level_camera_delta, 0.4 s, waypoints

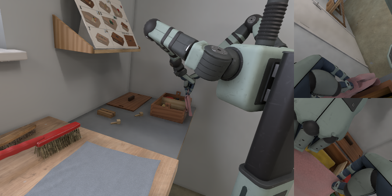R 302 277 1064, 1 100 0, -92 1 38, 0, tips 12 31 104, 14 45 106, 5 38 52, -9 36 47. L 273 276 967, 0 100 0, -100 0 5, 0, tips 13 -36 105, 14 -48 106, 5 -38 53, -8 -36 47. Base. Camera 1259, 3 32 95, 99 -10 0

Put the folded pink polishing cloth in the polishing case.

R396586542500500500500t502514495i502486494m500499501r500500500 L395586544501500500501t501484494i502516494m500500500r500500500 B500500500
